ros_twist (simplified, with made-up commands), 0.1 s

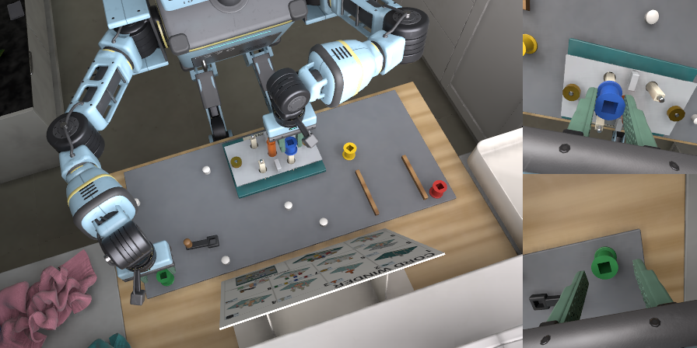R 669 -355 65, 0 0 -100, 0 -100 0, 56. L 485 33 127, 0 0 -100, -1 -100 0, 31. Base. Camera 1017 -133 1062, -45 7 -89, 30 95 -8

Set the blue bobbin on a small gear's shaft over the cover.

right_twist: {linear: {x: 0.000, y: 0.000, z: 0.000}, angular: {x: 0.00, y: 0.00, z: 0.00}}
right_gripper: {position: 0.056}
left_twist: {linear: {x: 0.000, y: 0.000, z: -0.015}, angular: {x: 0.00, y: 0.00, z: 0.04}}
left_gripper: {position: 0.000}
cmd_vel: {linear: {x: 0.000, y: 0.000}, angular: {z: 0.00}}
